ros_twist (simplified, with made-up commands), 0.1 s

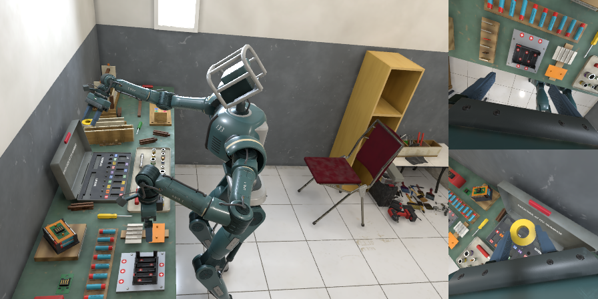R 685 -208 317, 43 44 -79, 72 -70 1, 47. L 414 421 273, 0 0 -100, 1 -100 0, 110. Base. Camera 406 1233 1143, -22 -80 -56, -98 18 11

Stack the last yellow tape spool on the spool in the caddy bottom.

right_twist: {linear: {x: -0.001, y: -0.003, z: 0.000}, angular: {x: 0.00, y: 0.00, z: 0.00}}
right_gripper: {position: 0.043}
left_twist: {linear: {x: 0.000, y: 0.000, z: 0.000}, angular: {x: 0.00, y: 0.00, z: 0.00}}
left_gripper: {position: 0.110}
cmd_vel: {linear: {x: -0.024, y: -0.119}, angular: {z: -0.13}}
